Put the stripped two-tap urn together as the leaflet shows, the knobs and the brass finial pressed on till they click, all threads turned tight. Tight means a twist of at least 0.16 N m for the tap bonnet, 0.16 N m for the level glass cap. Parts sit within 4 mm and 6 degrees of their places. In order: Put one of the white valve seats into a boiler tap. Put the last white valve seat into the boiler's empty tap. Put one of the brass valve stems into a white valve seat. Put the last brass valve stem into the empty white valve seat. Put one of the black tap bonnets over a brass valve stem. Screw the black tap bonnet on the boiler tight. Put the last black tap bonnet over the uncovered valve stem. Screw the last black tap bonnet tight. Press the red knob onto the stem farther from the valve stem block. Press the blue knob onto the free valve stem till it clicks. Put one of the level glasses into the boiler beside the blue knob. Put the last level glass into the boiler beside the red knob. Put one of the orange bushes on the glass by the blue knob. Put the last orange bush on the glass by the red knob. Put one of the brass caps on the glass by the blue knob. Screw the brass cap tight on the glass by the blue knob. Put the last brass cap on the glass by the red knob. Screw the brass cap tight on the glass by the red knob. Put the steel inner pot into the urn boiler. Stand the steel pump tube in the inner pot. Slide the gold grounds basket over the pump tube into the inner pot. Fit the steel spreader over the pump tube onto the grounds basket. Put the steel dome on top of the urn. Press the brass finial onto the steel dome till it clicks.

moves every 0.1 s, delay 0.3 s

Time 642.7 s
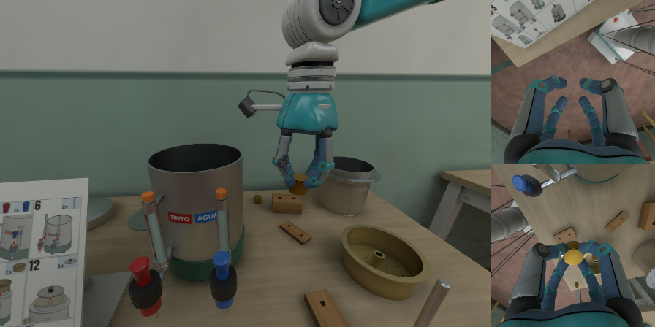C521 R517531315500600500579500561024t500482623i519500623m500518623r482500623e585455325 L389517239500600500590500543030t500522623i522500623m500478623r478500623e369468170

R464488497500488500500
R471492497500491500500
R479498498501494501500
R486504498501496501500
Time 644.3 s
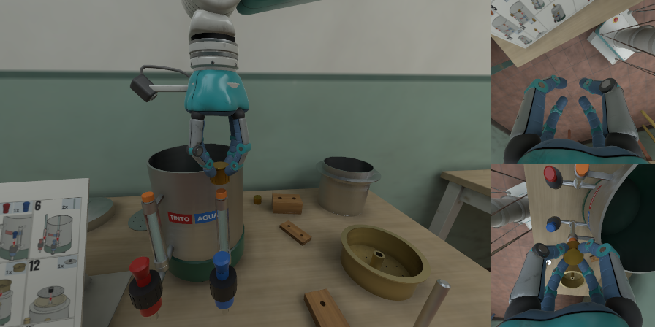C521 R491527313500600500555500584024t500482623i519500623m500518623r482500623e560456328 L389517239500600500590500543030t500522623i522500623m500478623r478500623e369468170

R500504499
R500504499
R500504499
R501504500
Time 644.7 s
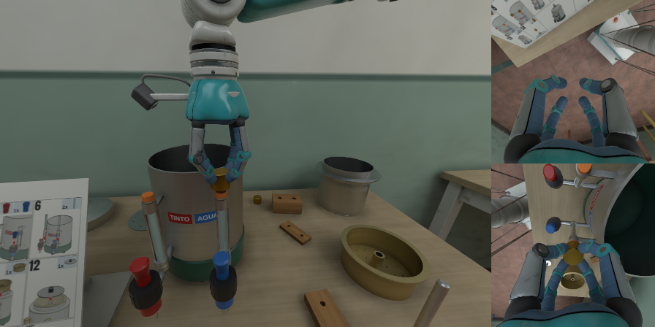C521 R491530313500600500555500584024t500482623i519500623m500518623r482500623e559457329 L389517239500600500590500543030t500522623i522500623m500478623r478500623e369468170

R501504500
R501503500
R500502499
R500502499
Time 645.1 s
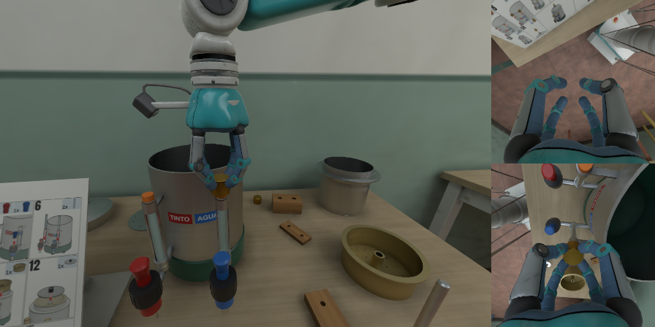C521 R491532313500600500555500584024t500482623i519500623m500518623r482500623e559459329 L389518239500600500590500543030t500522623i522500623m500478623r478500623e369468170

R501502499
R501502499
R500502499
R500502499
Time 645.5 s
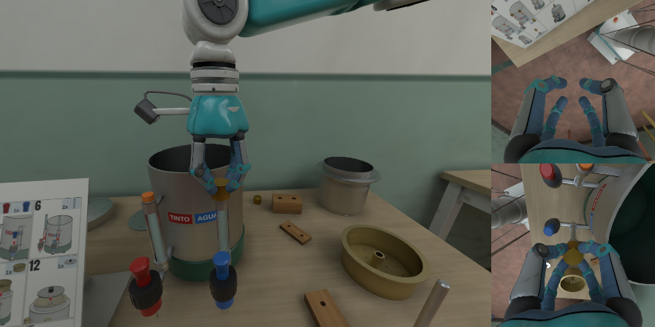C521 R491534313500600500555500584024t500482623i519500623m500518623r482500623e559460329 L389518239500600500590500543030t500522623i522500623m500478623r478500623e369468170

R500502499
R500501499t500519489m501473485
R500498499
hold
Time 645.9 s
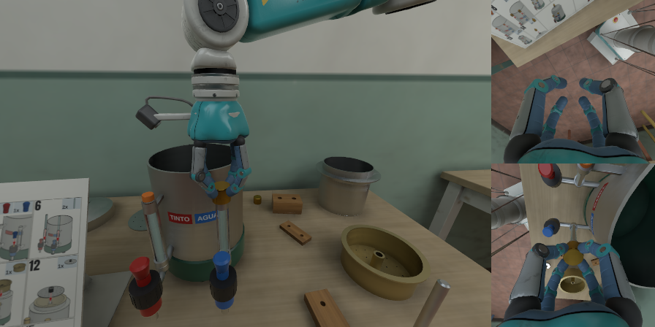C521 R491535313500600500555500584023t500482623i519500623m500518623r482500623e558461329 L389517239500600500590500543030t500522623i522500623m500478623r478500623e369468170

hold
hold
hold
Rm501473485
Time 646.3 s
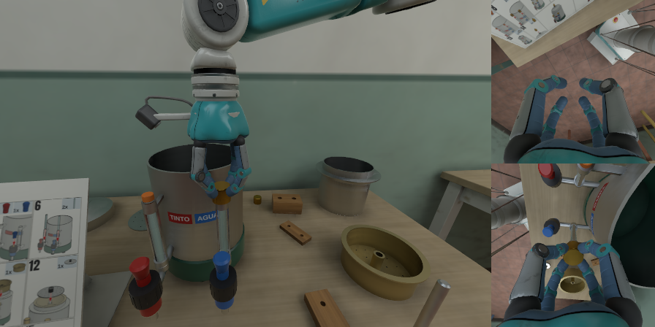C521 R492535313500600500555500584023t500482623i519500623m500518623r482500623e558461329 L389518239500600500590500543030t500522623i522500623m500478623r478500623e369468170

R500499499500506500500m501473485
R500499499500516500500m501473485
R500500499500528500500m501473485
R500500499500539500500m501473485
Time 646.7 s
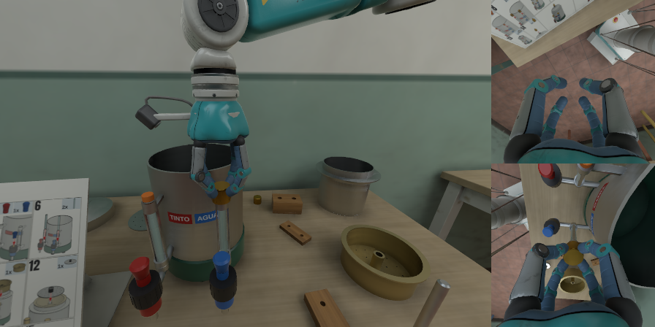C521 R491535313500600500556500583023t500482623i519500623m500518623r482500623e558461329 L389517239500600500590500543030t500522623i522500623m500478623r478500623e369468170

R500499500500545500500m501473485
R500499500499546500500m501473485
R500500499500546500500m501473485
R501500499500547500500m501473485
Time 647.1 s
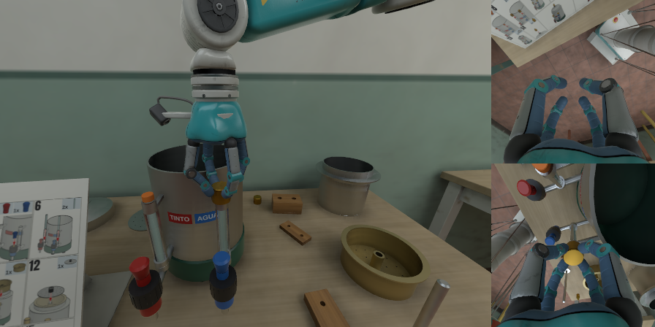C521 R491535313500600500588500548023t500482623i519500623m500519623r482500623e558460329 L389517239500600500590500543030t500522623i522500623m500478623r478500623e369468170

R501499500500547500500m501473485
R501499500500547500500m501473485r524501486
R501499499500547500500m501473485r524501486
R501500499500547500500m501473485r524501486
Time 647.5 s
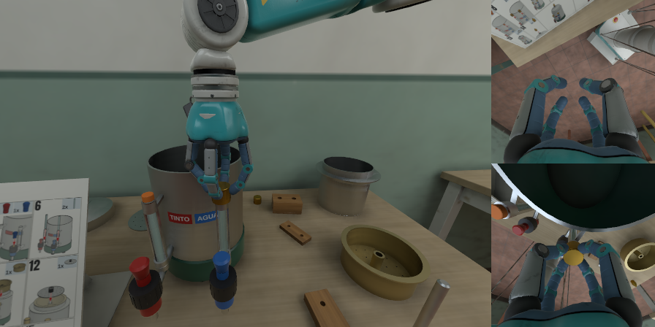C521 R491535313500600500598500479023t500482623i519500623m500518623r482500623e558460329 L389518239500600500590500543030t500522623i522500623m500478623r478500623e369468170

R501499499500547500500m501473485r524501486
R501499499500546499500m501473485r524501486
R501500499500547500500m501473485r524501486
R501499499500546500500m501473485r524501486
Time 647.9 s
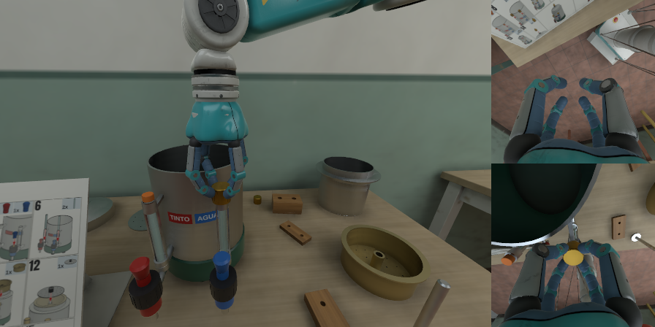C521 R491536313500600500553500415023t500482623i519500623m500518623r482500623e558459329 L389518239500600500590500543030t500522623i522500623m500478623r478500623e369468170

R501499499499547500500m501473485r524501486
R501500499499547500500i475501486m501473485r524501486
R501499499500544500500i475501486m501473485r524501486
R501499499500541499500m501473485r524501486
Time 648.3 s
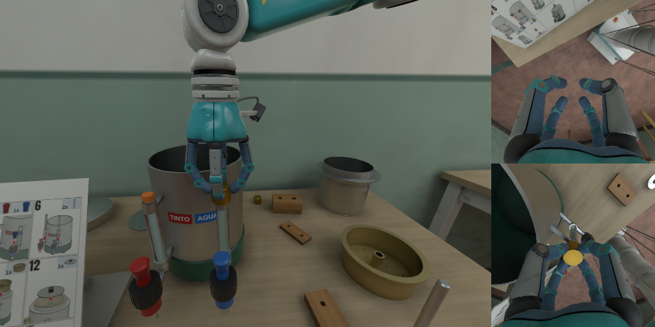C521 R491536313500600500494500400023t500482623i519500623m500518623r482500623e558459329 L389518239500600500590500543030t500522623i522500623m500478623r478500623e369468170

R501500499500533499500i475501485m501473484
R501499499500522500500i475501485m501473484
R501499499500516500500i475501486m501473485r524501486
R501500499500512500500i475501486m501473485r524501486
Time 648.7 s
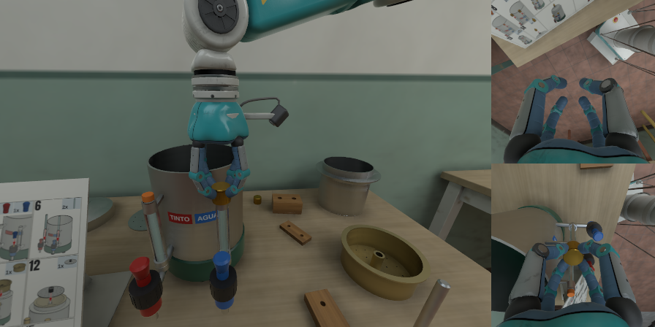C521 R491536313500600500435500424023t500482623i519500623m500518624r482500623e558458329 L389518239500600500590500543030t500522623i522500623m500478623r478500623e369468170

R501500499500507500500i475501486m501473485r524501486
Ri475501486m501473485r524501486
Ri475501486m501473485r524501486
R501499499500500500500i475501486m501473485r524501486
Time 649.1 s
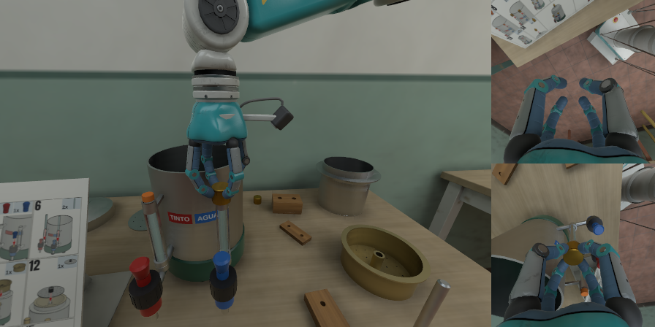C521 R491536313499600500420499441023t500482623i519500623m500518624r482500623e558458329 L389518239500600500590500543030t500522623i522500623m500478623r478500623e369468170

Ri475501486m501473485r524501486
Rt500517491i477501488m501476487r522501488
Rt500508496i489500495m501488495r511500495
Rt500499500i501500500m500500501r499500500
R501500499t500498500i502500500m500502500r498500500
Rt500498500i503500500m500503500r498500500
Rt500497500i503500500m500503499r497500500
R500499499t500495500i504500500m500506499r496500500
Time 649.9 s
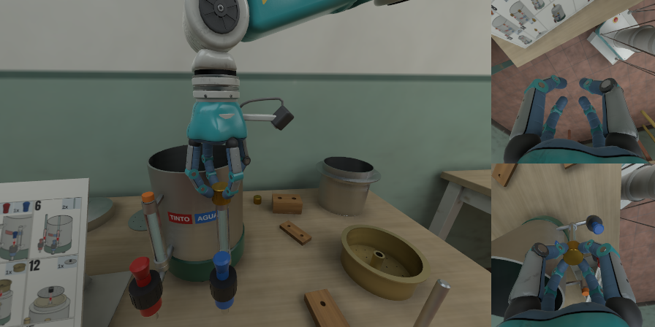C521 R491536313499600500419499442025t500481623i520500623m500519624r481500623e558458329 L389518239500600500590500543030t500522623i522500623m500478623r478500623e369468170

Rt500496500m500504499r496500500
hold
hold
hold
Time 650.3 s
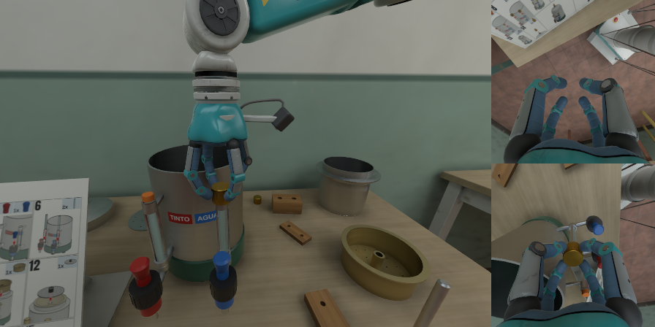C521 R492536313500600500419499442033t500477623i523500623m500523624r477500623e558458329 L389517239500600500590500543030t500522623i522500623m500478623r478500623e369468170

R500495500500495500500
R500490500500488500500r498500500
R500491499501477500500r499500500
R501495499501466500500
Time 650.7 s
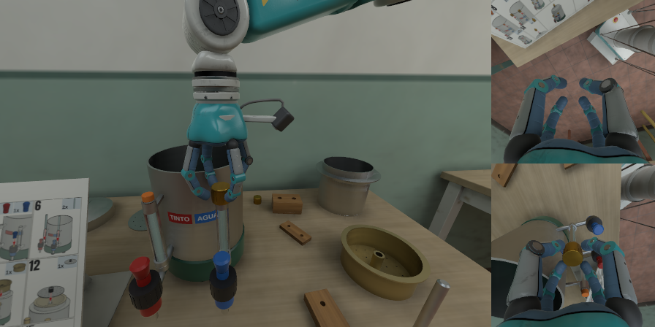C521 R491536313499600500419499442038t500475623i525500623m500526623r476500623e558458329 L389517239500600500590500543030t500522623i522500623m500478623r478500623e369468170

R501498499500456500500
R500499500500447500500
R500499500500444500500e501503501
R500499499500442501500
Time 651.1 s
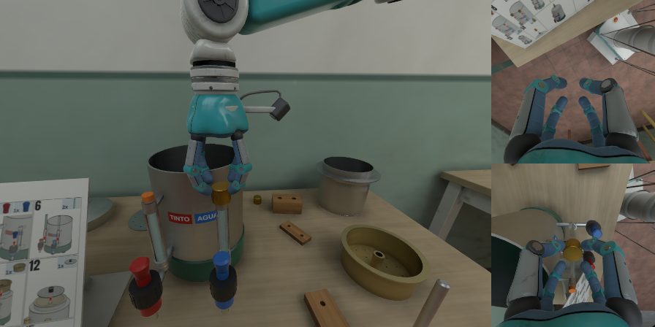C521 R491533313500600500443500418038t500475623i525500623m500526623r474500623e558458329 L389517239500600500590500543030t500522623i522500623m500478623r478500623e369468170

R500499499500442501500
R501499499500442500500e502502501
R501499499501442500500
R500498499501443501500
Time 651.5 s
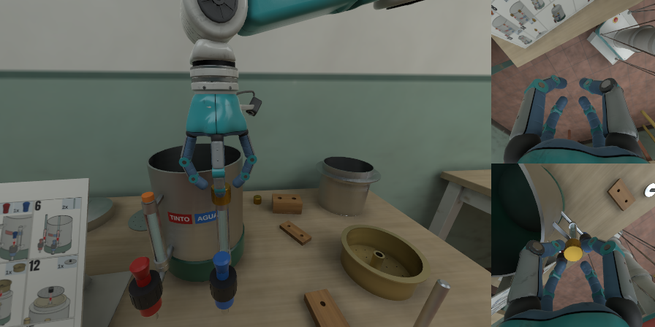C521 R491533313500600500533500406038t500475623i525500623m500526623r474500623e559460329 L389518239500600500590500543030t500522623i522500623m500478623r478500623e369468170

R500499499500442501500
R501499500500442500500
R501499500500443500500e500501500
R500498499500442500500
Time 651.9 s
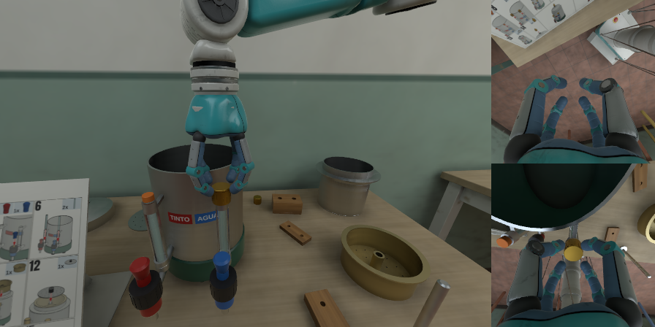C521 R491533313500600500590500455038t500475623i525500623m500526623r474500623e559461330 L389518239500600500590500543030t500522623i522500623m500478623r478500623e369468170

R500498499500443501500
R501499499500442501500
R501499500500442500500
R500498500501443500500e500499500
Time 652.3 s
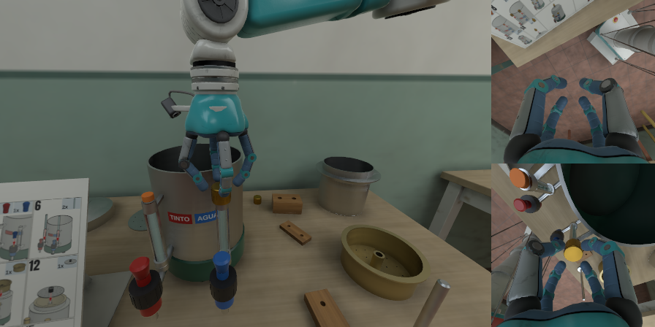C521 R491533313500600500586500551038t500475623i525500623m500526623r474500623e559463330 L389518239500600500590500543030t500522623i522500623m500478623r478500623e369468170

R500499499500443501500
R501499499500442501500
R501499500500442500500
R501499499501443500500
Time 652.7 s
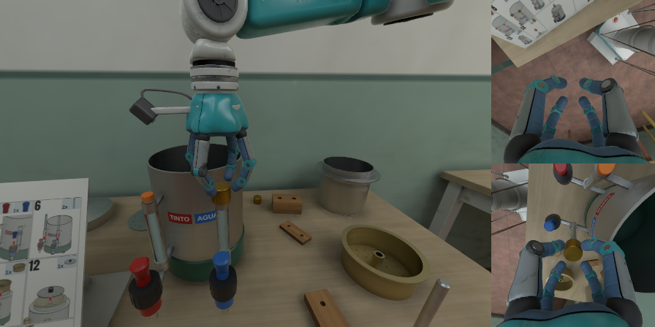C521 R491533313500600500527500596038t500475623i525500623m500526623r474500623e559464330 L389517239500600500590500543030t500522623i522500623m500478623r478500623e369468170

R500498499500442501500e500500500
R500498499500442500500
R500499500501448500500
R500499499500454501500
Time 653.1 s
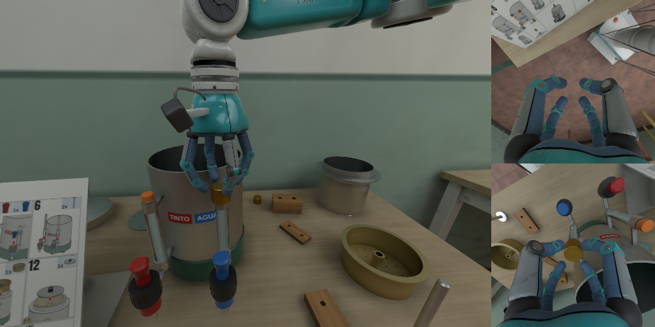C521 R491533313500600500443500582038t500475623i525500623m500526623r474500623e560466330 L389517239500600500590500543030t500522623i522500623m500478623r478500623e369468170

R500501499500465500500
R501505499500477500500
R501506499500487500500
R501504500500495500500
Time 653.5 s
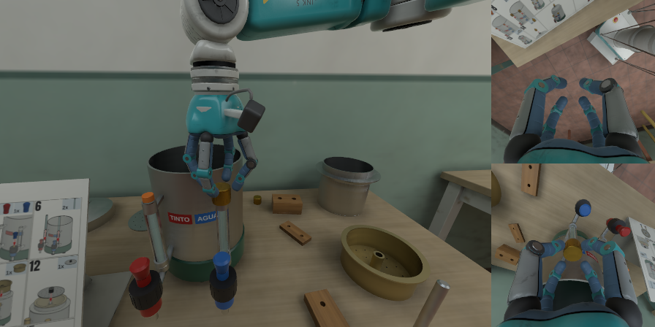C521 R491533313499600500401499517038t500475623i525500623m500526623r474500623e560466330 L389518239500600500590500543030t500522623i522500623m500478623r478500623e369468170

R500502500500498500500
R500500499
hold
hold
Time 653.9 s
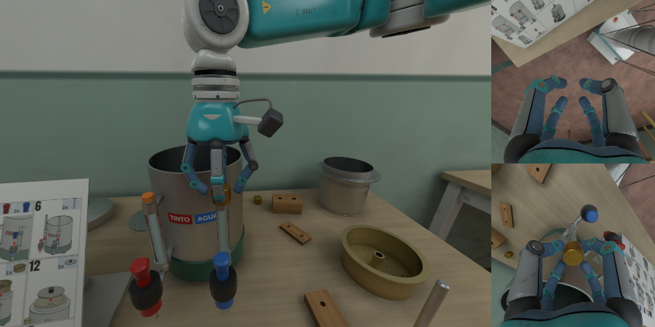C521 R491536313500600500400500494038t500475623i525500623m500526623r474500623e560468331 L389518239500600500590500543030t500522623i522500623m500478623r478500623e369468170

Rt500502500i498500500m500499500r501500500
Rt500505500i495500500m500495500r505500500
Rt500505500
Rt500505500i495500500m500495500r505500500
Rt500505500i495500500m500495500r505500500
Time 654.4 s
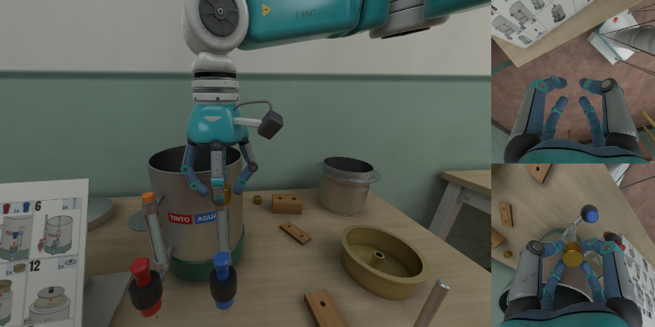C521 R491536313500600500400500493037t500476623i524500623m500525623r475500623e560469331 L389518239500600500590500543030t500522623i522500623m500478623r478500623e369468170

Rt500500499i495500500m500495500r505500500
Rt500503499i497500499m500497499r503500499
Rt500510496i487500494m500488494r513500494
Rt500517492i478500487m500479488r522500488
Rt500519489i474500484m500475485r526500484
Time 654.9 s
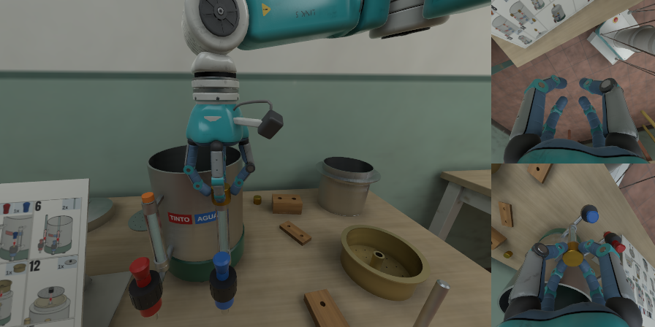C521 R491536313500600500400500493028t500479624i520500624m500520624r479500624e560468331 L389518239500600500590500543030t500522623i522500623m500478623r478500623e369468170

Rt500518490r525500485
hold
Rr524500486
R500498499500508500500
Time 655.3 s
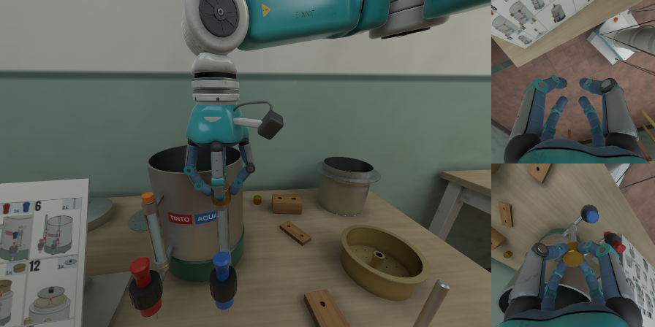C521 R491536313500600500400500493024t500482623i518500623m500519623r481500623e560469331 L389518239500600500590500543030t500522623i522500623m500478623r478500623e369468170

R500498499500519500500
R500498499500531500500
R500498499500540500500
R500498499500545500500
R500498499500546500500
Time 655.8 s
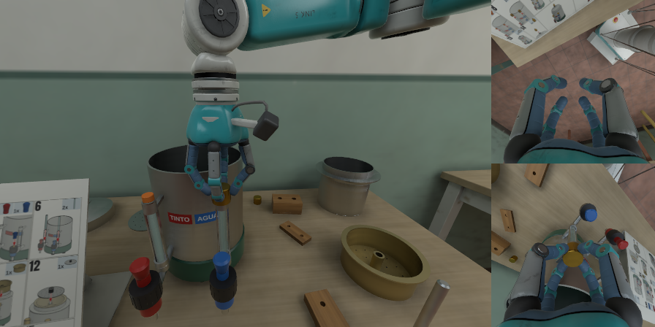C521 R491537313500600500400500507024t500482623i518500623m500519622r481500623e560469331 L389518239500600500590500543030t500522623i522500623m500478623r478500623e369468170

R500498499500547500500
R500498499500546500500
R500497499500547500500
R501497499500547500500
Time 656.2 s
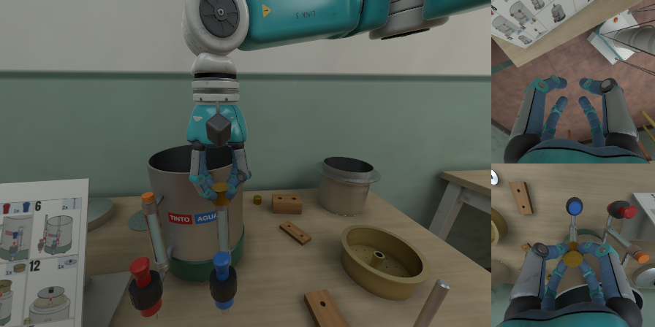C521 R491537313500600500425500566024t500482623i518500623m500519622r481500623e560469331 L389518239500600500590500543030t500522623i522500623m500478623r478500623e369468170

R501498499500547500500
R501497499499548499500
R501497499499547499500
R501497499500547500500
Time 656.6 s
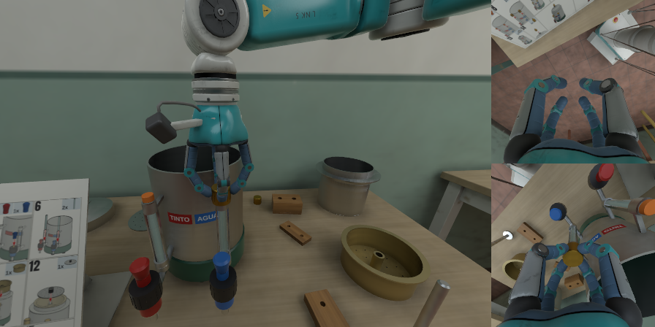C521 R491537313499600500485500599024t500482623i518500623m500519623r481500623e560469331 L389518239500600500590500543030t500522623i522500623m500478623r478500623e369468170

R501497499500546500500
R501497499500547500500
R501497499500547500500
R500497499500547500500
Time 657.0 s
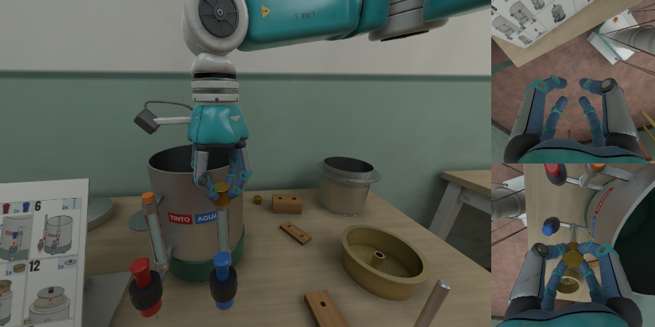C521 R491537313500600500554500584024t500482623i518500623m500519622r481500623e560469331 L389518239500600500590500543030t500522623i522500623m500478623r478500623e369468170

R500497499500547499500
R500497499500547499500
R500497499500547500500
R500497499500547500500
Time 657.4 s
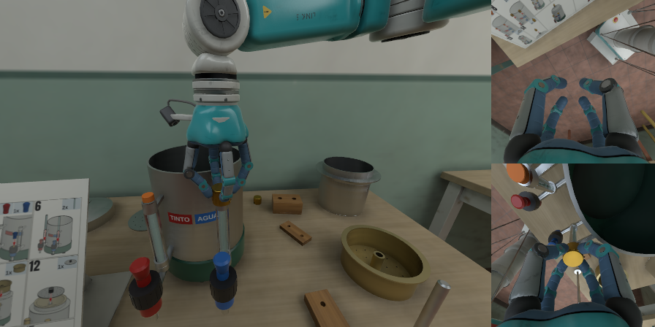C521 R491537313499600500596501528024t500482623i518500623m500519622r481500623e560470331 L389518239500600500590500543030t500522623i522500623m500478623r478500623e369468170

R500497499500547500500
R500497499500547500500
R500497499500547500500
R500497499500546500500
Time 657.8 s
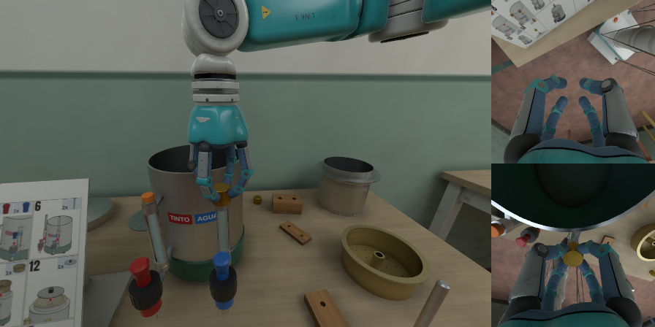C521 R491537313500600500591500458024t500482623i518500623m500519623r481500623e560470331 L389518239500600500590500543030t500522623i522500623m500478623r478500623e369468170

R500497499500547500500
R500497499500547500500
R500497499500547500500
R500497499500546500500
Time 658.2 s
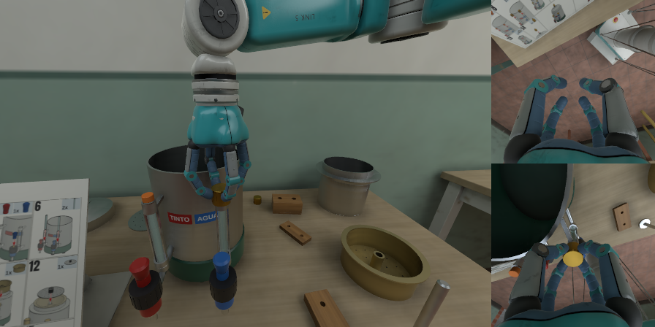C521 R491537313500600500542500409024t500482623i518500623m500519623r481500623e560470331 L389518239500600500590500543030t500522623i522500623m500478623r478500623e369468170

R500496499500546500500
R500496499500544500500
R500497499500535500500
R500496499500525500500
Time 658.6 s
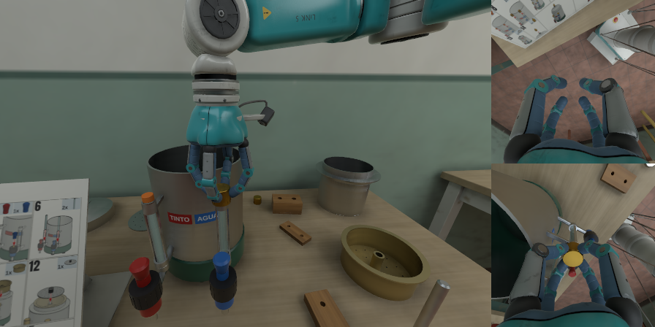C521 R491537313500600500472500404024t500482623i518500623m500519623r481500623e560470331 L389518239500600500590500543030t500522623i522500623m500478623r478500623e369468170

R500496499500519500500
R500496499500514500500
R500496499500507500500
hold
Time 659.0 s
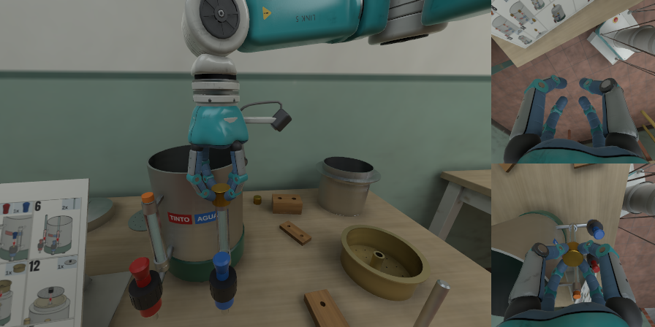C521 R492537313500600500427500432024t500482623i518500623m500519623r481500623e560471331 L389518239500600500590500543030t500522623i522500623m500478623r478500623e369468170

hold
Rt500512494i482500491m500482491r518500491
Rt500504499i494500498m500495498r506500498
Rt500499500i501500500m500501500r499500500
Rt500498500i502500500m500502500r498500500
Rt500497499i503500499m500503499r497500499
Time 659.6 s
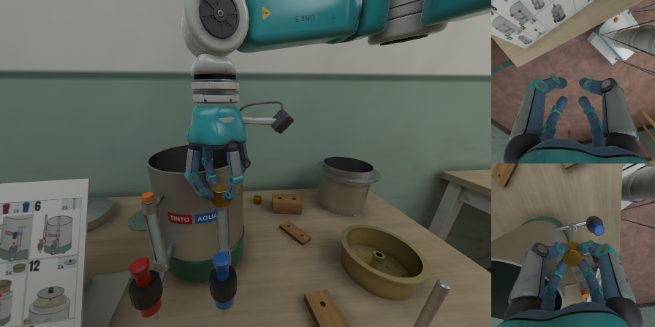C521 R491537313500600500419500441024t500482623i518500623m500519623r481500623e560471331 L389518239500600500590500543030t500522623i522500623m500478623r478500623e369468170

Rt500497499i503500499m500504499r496500499
Rm500503500r497500500
Rt500498500i503500500
R501498499500499500500m500502501r498500501
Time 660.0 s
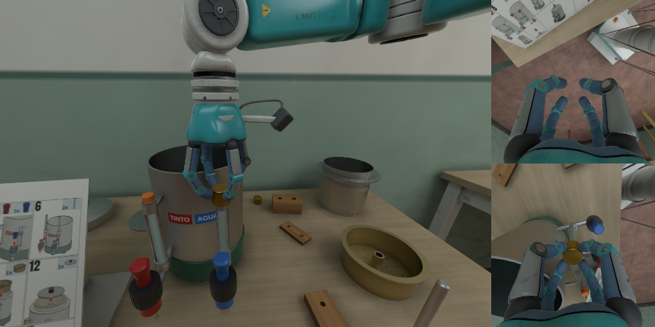C521 R491536313500600500419500441029t500478623i521500623m500521623r479500623e560470331 L389518239500600500590500543030t500522623i522500623m500478623r478500623e369468170

R501493499500493500500
R500489500500484500500r499500500
R500491499500472500500t500499500
R500496499500462500500
